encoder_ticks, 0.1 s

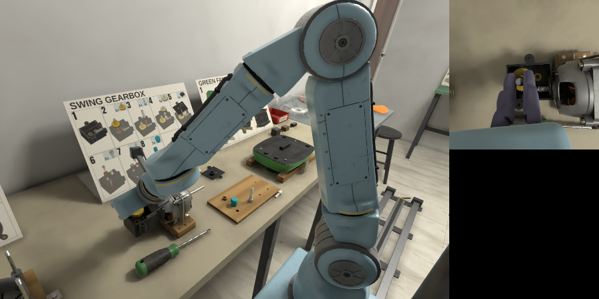R joints -24 13 16 130 -91 27 -79, 462 231 103, 63 7 -77, 11 -99 0, 10. Torso joints 365. Base. Camera 16 458 509, 57 -67 -47, -73 -68 7
1779,2197,2233,3522,1011,2360,1150,10,365,0,0,2048

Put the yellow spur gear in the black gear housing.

1780,2199,2233,3522,1010,2356,1155,0,365,0,0,2048
